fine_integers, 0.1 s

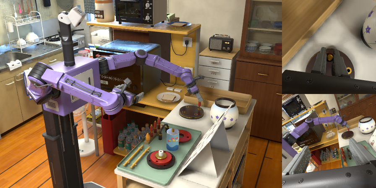R 546 -101 437, -18 97 -15, 96 13 -24, 94. L 604 655 104, 43 28 -86, 55 -84 0, 18. Base. Camera 1275 -1156 1000, -49 77 -41, 85 53 -2
54558,-10060,43732,-13172,-12268,-8342,9400,60447,65525,10353,-27686,-8244,-7610,1786,0,0,0

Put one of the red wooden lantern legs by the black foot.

54525,-10081,43746,-13172,-12262,-8348,9400,60530,65414,10028,-27688,-8242,-7610,0,-11,0,0
